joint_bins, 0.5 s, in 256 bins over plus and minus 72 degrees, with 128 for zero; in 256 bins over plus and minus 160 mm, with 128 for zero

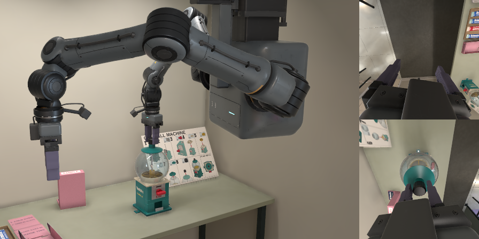R joints 19 124 -76 115 -31 11 -110, 143 -633 325, 0 0 -100, -38 92 0, 40. L joints 118 8 -125 70 -71 36 149, 595 109 493, 0 0 -100, 0 -100 0, 94. Torso joints 638. Base. Camera 626 1193 864, -31 -92 -23, -95 31 1

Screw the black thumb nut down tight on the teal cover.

112 131 133 128 140 130 34 108 128 128 128 128 128 128 128 255 128 128 128 128
